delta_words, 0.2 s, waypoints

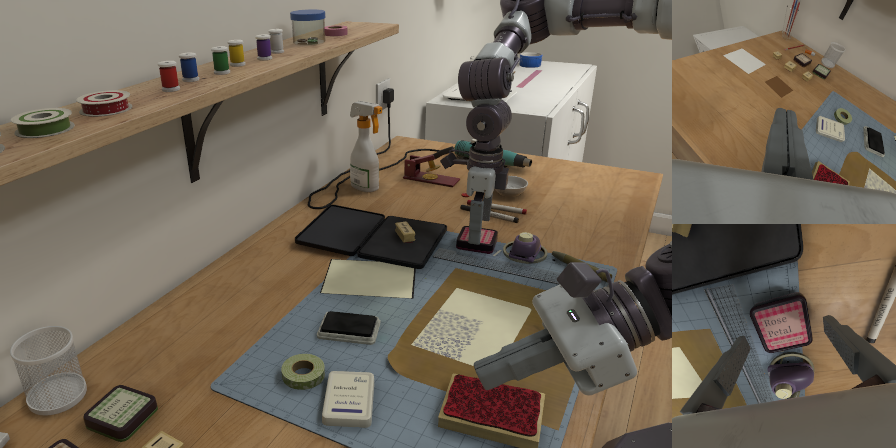R 277 576 1125, -1 100 0, 38 0 92, 100. L 122 415 475, -90 44 -4, -4 0 100, 0. Camera 1370, -2 45 89, 100 3 0

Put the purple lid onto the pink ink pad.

R up 44 tipaway 0 open 4 L right 0
